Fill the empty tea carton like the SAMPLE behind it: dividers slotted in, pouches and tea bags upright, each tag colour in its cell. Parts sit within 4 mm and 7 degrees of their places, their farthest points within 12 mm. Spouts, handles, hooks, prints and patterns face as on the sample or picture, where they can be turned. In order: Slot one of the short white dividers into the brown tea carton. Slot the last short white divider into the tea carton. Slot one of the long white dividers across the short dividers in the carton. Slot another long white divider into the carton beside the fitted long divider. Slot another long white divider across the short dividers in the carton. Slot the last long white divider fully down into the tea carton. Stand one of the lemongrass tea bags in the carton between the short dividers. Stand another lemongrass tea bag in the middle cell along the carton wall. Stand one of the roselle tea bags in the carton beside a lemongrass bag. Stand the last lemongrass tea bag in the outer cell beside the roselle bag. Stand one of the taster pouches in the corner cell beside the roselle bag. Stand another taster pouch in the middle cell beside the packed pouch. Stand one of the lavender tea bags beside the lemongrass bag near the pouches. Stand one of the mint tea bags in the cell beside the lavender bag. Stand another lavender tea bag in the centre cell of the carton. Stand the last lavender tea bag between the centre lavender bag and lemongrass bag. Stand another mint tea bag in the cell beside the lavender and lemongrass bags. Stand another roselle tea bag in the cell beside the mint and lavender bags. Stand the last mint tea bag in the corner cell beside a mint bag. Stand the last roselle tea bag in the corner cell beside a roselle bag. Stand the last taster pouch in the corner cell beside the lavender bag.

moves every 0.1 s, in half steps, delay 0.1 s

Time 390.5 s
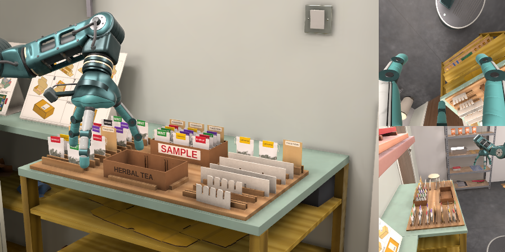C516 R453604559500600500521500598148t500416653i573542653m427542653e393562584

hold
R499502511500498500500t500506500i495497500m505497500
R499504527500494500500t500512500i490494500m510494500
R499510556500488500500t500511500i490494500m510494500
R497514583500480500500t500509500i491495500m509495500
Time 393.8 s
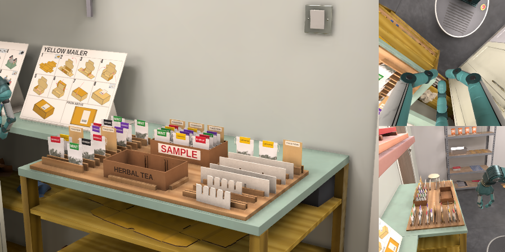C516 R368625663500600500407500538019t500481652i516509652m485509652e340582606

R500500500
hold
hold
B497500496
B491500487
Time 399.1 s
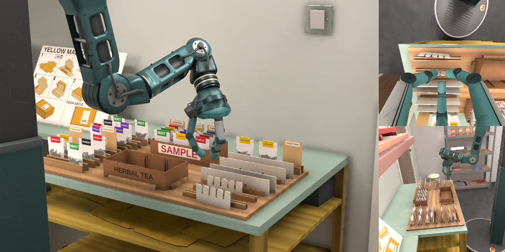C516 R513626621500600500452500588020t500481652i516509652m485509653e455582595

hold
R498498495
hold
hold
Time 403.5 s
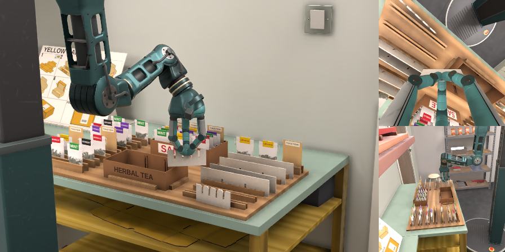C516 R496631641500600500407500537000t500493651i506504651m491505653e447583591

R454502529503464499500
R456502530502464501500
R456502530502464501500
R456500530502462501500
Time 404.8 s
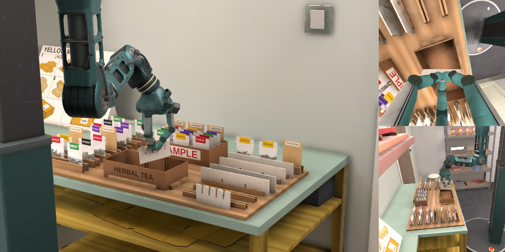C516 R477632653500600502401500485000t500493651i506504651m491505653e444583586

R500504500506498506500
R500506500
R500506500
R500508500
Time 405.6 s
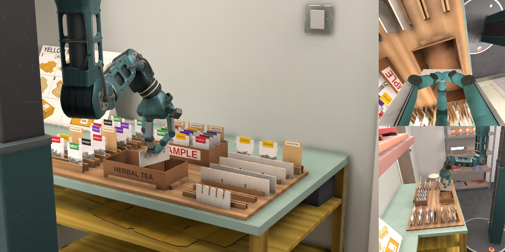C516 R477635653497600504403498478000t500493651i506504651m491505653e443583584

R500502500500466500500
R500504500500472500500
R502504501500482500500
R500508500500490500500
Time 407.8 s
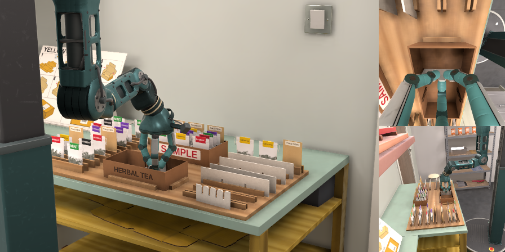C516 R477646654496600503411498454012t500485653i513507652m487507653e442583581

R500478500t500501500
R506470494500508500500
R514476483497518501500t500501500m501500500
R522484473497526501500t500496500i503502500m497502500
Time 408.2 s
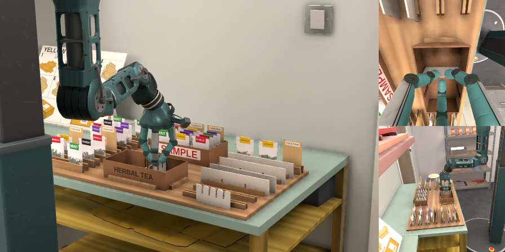C516 R479641652496600503408497460013t500486653i513507653m487507653e442583581

R525490468497534501500
R528494463497538501500
R529496464498538499500
R529498464496538498500
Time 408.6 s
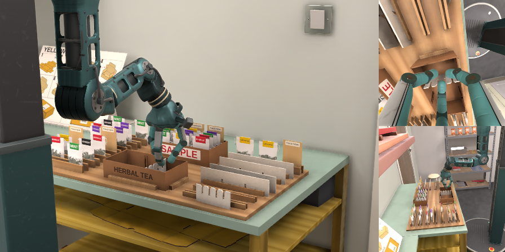C516 R484639644496600503401497486020t500482653i516509653m484509653e441583580

R529496464496538500500
R531496465497538501500
R531496465498538499500
R528496465496538498500
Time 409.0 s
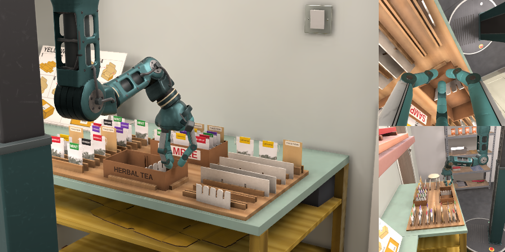C516 R491638636497600502401497515020t500482653i516509653m484509653e441583581

R527496464498538499500
R529496464498536499500
R529496464498536499500
R528496465498538499500
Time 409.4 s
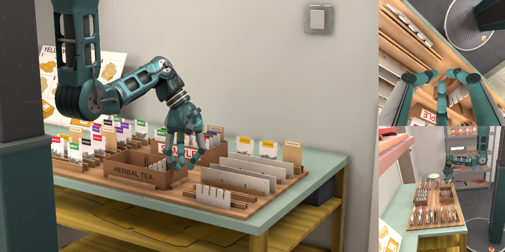C516 R497637629498600502409497542020t500482653i516509653m484509653e442583583

R529496464496538500500
R529496464496538500500
R529496464498538499500
R529496464498538499500
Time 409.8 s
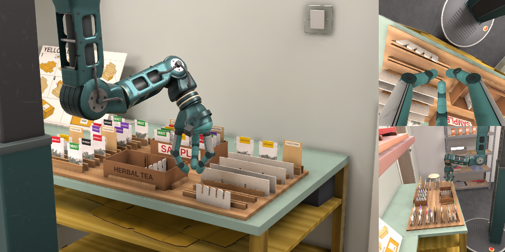C516 R504637621499600501425498566020t500482653i516509653m484509653e444583586

R528496465498538499500
R530494466498538499500
R529494464498536499500
R526496466498534499500
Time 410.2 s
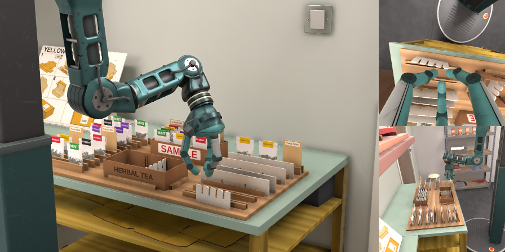C516 R510636613499600501447499585020t500482653i516509653m484509653e448583589

R521498475498528499500
R514498483498518499500
R508498490498508499500
R504500497498504499500
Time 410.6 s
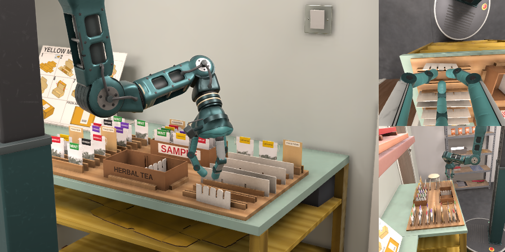C516 R513635609500600500460500592020t500482653i516509653m484509653e451583590

hold
hold
hold
R498514499
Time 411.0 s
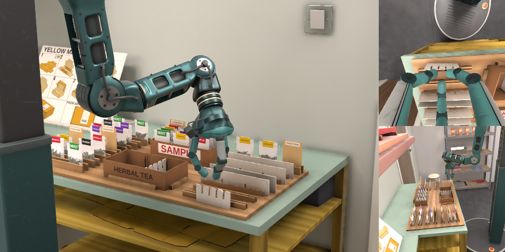C516 R514635609500600499461501592020t500482653i516509653m484509653e451583590

R498528499
R498540499502500501500
R498546499t500503500i497498500m503498500
R498538499t500505500i495497500m505497500
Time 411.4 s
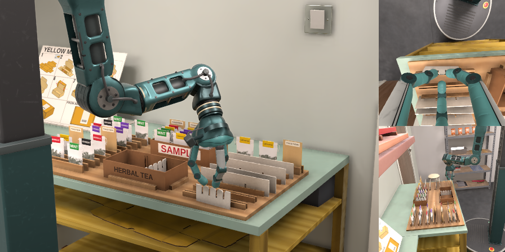C516 R513643608499600500460500592019t500482653i516509653m484509653e451583590

R500526500t500505500
R499512502t500505500i495497500m505497500
Rt500505500i495497500m505497500
R500500500t500505500i495497500m505497500
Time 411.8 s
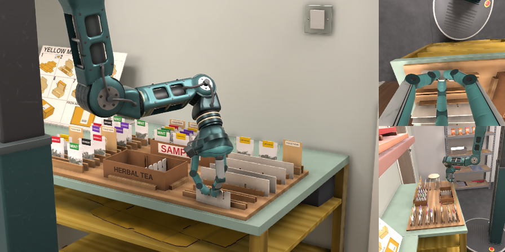C516 R513647609500600500461500592007t500488653i510506653m490506653e451583590

Rt500501499i494497499m501500499
R500498500t500504497i494497496m507496496
R500484500t500509495i488493492m514492491
R500466500500498500500t500514492i483490487m521488486
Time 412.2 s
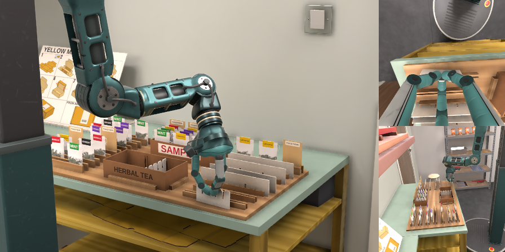C516 R513645609500600500460500592002t500491652i507504652m490506653e450583590

R495448504500496500500t500514492i482490487
R488438514500492500500t500513493
R474448527500480500500
R462464540500470500500
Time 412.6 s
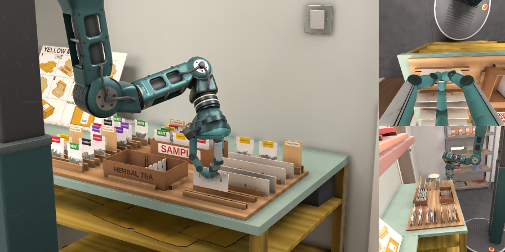C516 R510634612500600500453500588000t500493651i506503652m491505653e449583589

R455482548502466501500
R453494552502466501500
R451500551502464501500
R451502551502464501500
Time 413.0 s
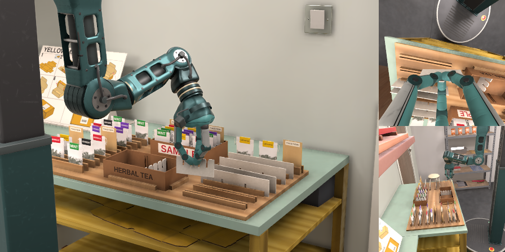C516 R500631622500600501432500573000t500493651i506503652m491505653e444583587

R454502550502464501500
R454500550502464501500
R451500551502464501500
R451500551502466501500
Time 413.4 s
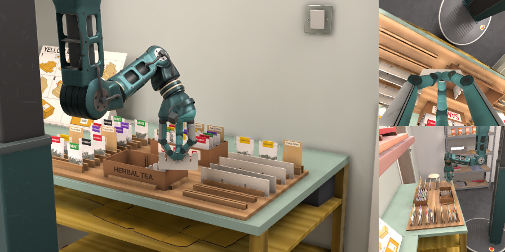C516 R490631634500600501415499552000t500493651i506503652m491505653e443583585

R454500550502466501500
R454500550503464499500
R453502552503464499500
R451502551500464500500
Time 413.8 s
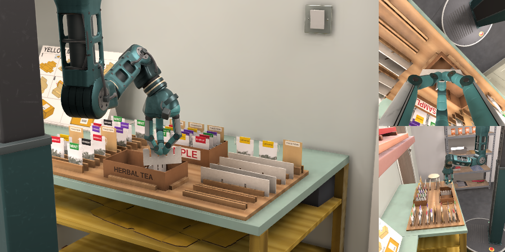C516 R479632645500600502404500528000t500493651i506503652m491505653e444583586

R451500551500464500500
R454500550502464501500
R454500550502466501500
R455500548502468501500
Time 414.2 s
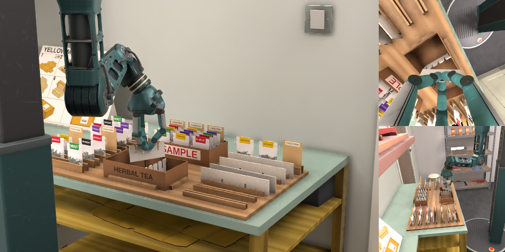C516 R469632656500600502400500501000t500493651i506503652m491505653e444583590

R462500540502472501500
R472500530502478501500
R484500516502488501500
R493500508502494501500
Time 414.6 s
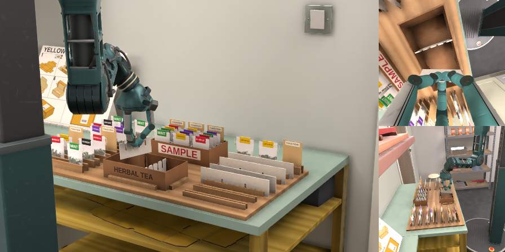C516 R462632662500600502401500485000t500493651i506503652m491505653e444583593

R499500502500498500500
hold
hold
R502502501503500504500
R503504499503498506500
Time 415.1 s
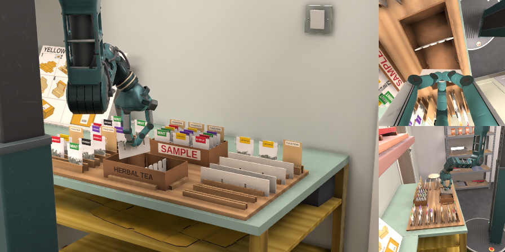C516 R462632663499600502401500484000t500493651i506503652m491505653e444583593

R503506499
R500508500502498501500
R500510500
R500510500500498500500
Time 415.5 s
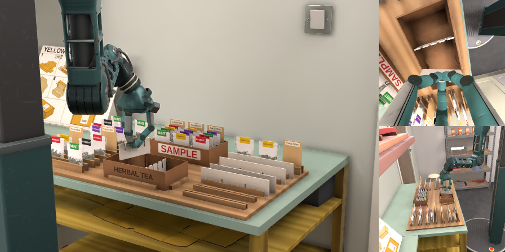C516 R462633663497600504402497482000t500493651i506503652m491505653e444583592

R500508500500488500500
R500504500500474500500
R501500498500468500500
R503500499500468500500
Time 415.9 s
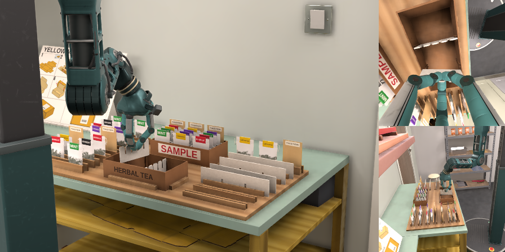C516 R462635663496600503405497470000t500493651i506503652m491505653e444583589

R502502501500474500500
R500506500500480500500
R500510500
R500514500
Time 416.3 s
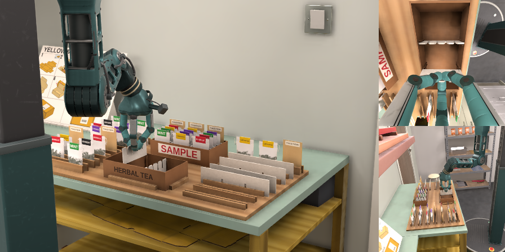C516 R463636663496600502412497453000t500493651i506503652m491505653e444583588

R499522502502500501500
R500528500
R500530500
R500528500
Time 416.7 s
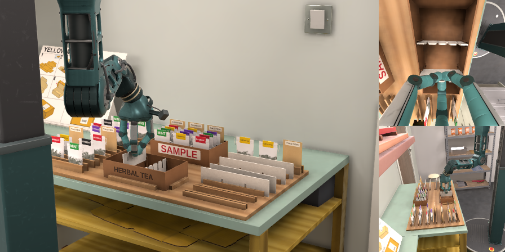C516 R463641663495600503412497453000t500493651i506503652m491505653e444583587

R500522500
R500518500
R500512500
R500506500
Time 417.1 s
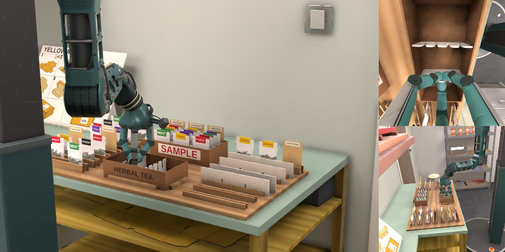C516 R463646663495600503412497453000t500493651i506503652m491505653e444583587

hold
hold
R500500500
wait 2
Rt500508496i488493492m515491491
Rt500499499i498499497m505497496
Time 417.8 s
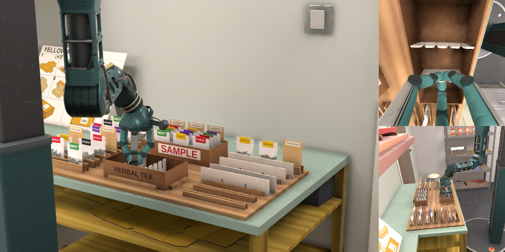C516 R463646663495600503412497453000t500493651i506503652m491505653e444583587

Rt500494501i506503500m498501499
Rt500493502i507504501m497502500
Rt500493502i507504502
R500496500t500497501i504502501
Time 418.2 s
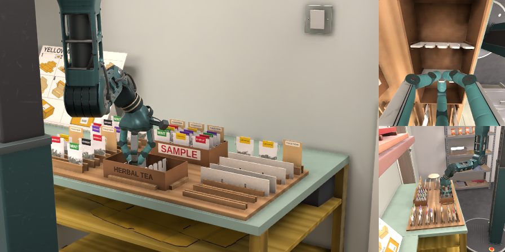C516 R463646663495600503412497453010t500487652i511506652m488507652e444583587

R500482500i501500500
R505468498t500498500i502501500m497502500
R526462489498506499500t500497500i503501500
R550466480498512499500
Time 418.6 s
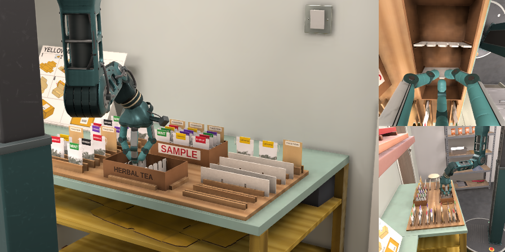C516 R464641663495600503411497454015t500484653i514508652m486508653e444583587

R574478470498518499500
R591490463498522499500
R597494460496524498500
R599494461497524496500
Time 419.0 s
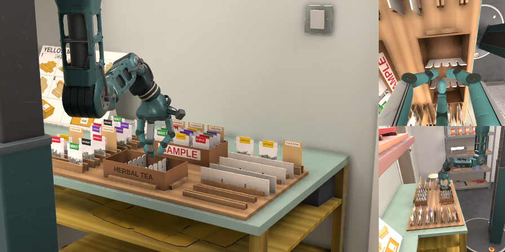C516 R481637656496600502406497467019t500482653i516509652m485509653e444583587

R599496461497524496500
R598496463497526496500
R599496461499526497500
R599494461499524497500
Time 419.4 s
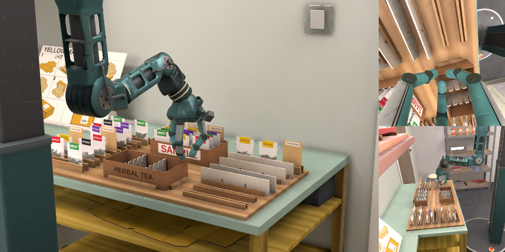C516 R502636647498600501401498485019t500482653i516509652m485509653e448583591

R596494462497524496500
R594494463497522496500
R579496468497520496500
R559498476499516497500
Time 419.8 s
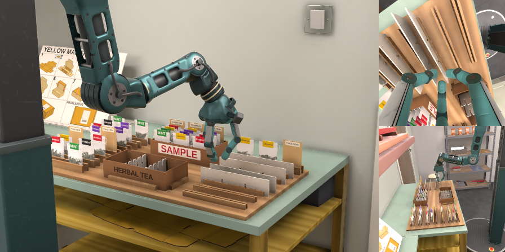C516 R523635639499600501400499502019t500482653i516509652m485509653e457582596

R535498487498508499500
R515498494
hold
hold
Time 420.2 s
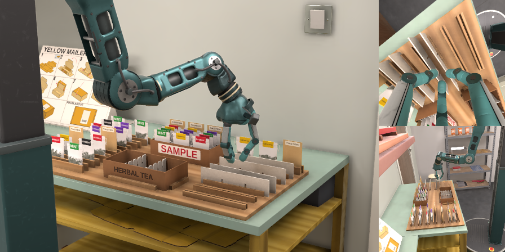C516 R529635636499600500400499508019t500482653i516509652m485509653e460581598

R499500502
hold
R500502500
R500514500
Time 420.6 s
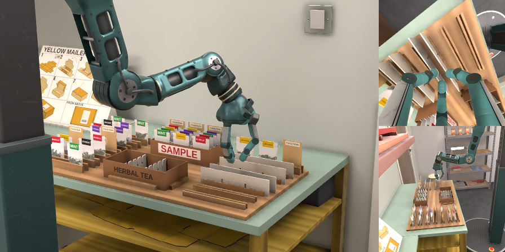C516 R529635636500600500400500507019t500482653i516509652m485509653e459581598

R498528499501498498500
R498540499501496498500
R498546499t500504500i498499500m503498500
R498538499t500506500i496498500m505497500
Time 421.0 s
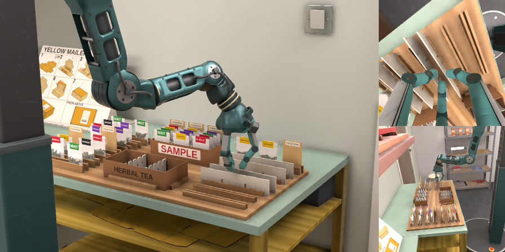C516 R529643636500600500400500506019t500482653i516509652m485509653e459581597

R500524500t500506500
R500512500t500506500i496497500m505497500
Rt500506500i496497500m505497500
Rt500506500i496497500m505497500
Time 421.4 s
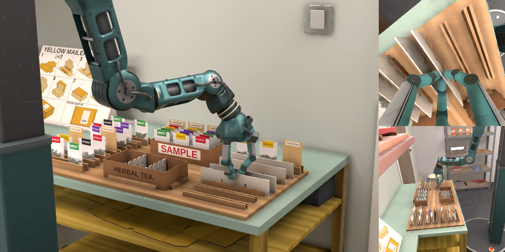C516 R529646636500600500400500506006t500490653i511507653m491505653e459581597

Rt500506499i499500499m505497499
R500498500t500505497i494497497m505497497
R500482500t500510494i487492492m512493492
R500464500t500515490i480489487m518490486
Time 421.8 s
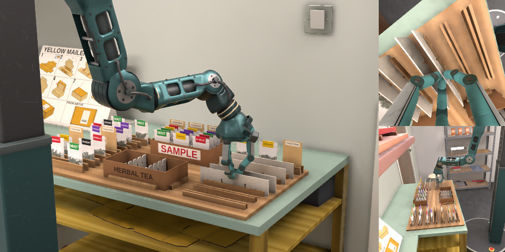C516 R529644636500600501400500506001t500493653i510506653m493504653e459581597

R499446502m518490487
R494436503t500515491i481489487m518490487
R473448515500498500500i481489488
R451468527497496501500
